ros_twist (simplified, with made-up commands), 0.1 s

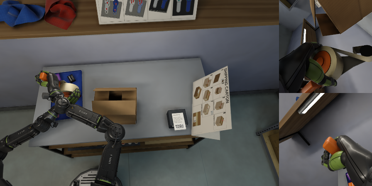R 639 130 421, 35 93 -13, 92 -31 24, 0, tips 18 45 116, 20 38 96, 5 37 67, -9 32 64, -19 29 68. L 611 12 286, 100 0 2, 0 100 -7, 96, tips 16 7 124, 22 -111 120, 5 -110 125, -12 -108 121, -28 -106 101. Base. Camera 135 -388 1237, 44 -1 -90, -2 -100 1

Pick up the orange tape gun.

right_twist: {linear: {x: 0.000, y: 0.000, z: 0.000}, angular: {x: 0.00, y: 0.00, z: 0.00}}
right_gripper: {position: 0.000}
right_thumb: {thumb_x: 0.000, thumb_y: 0.000, thumb_z: 0.000}
right_index: {index_x: 0.000, index_y: 0.000, index_z: 0.000}
right_middle: {middle_x: 0.000, middle_y: 0.000, middle_z: 0.000}
right_ring: {ring_x: 0.000, ring_y: 0.000, ring_z: 0.000}
right_little: {little_x: 0.000, little_y: 0.000, little_z: 0.000}
left_twist: {linear: {x: 0.000, y: 0.000, z: 0.000}, angular: {x: 0.00, y: 0.00, z: 0.00}}
left_gripper: {position: 0.090}
left_thumb: {thumb_x: 0.030, thumb_y: 0.140, thumb_z: -0.020}
left_index: {index_x: 0.010, index_y: -0.090, index_z: -0.020}
left_middle: {middle_x: -0.010, middle_y: -0.110, middle_z: -0.010}
left_ring: {ring_x: -0.010, ring_y: -0.060, ring_z: -0.010}
left_little: {little_x: 0.000, little_y: 0.000, little_z: 0.000}
cmd_vel: {linear: {x: 0.000, y: 0.000}, angular: {z: 0.00}}
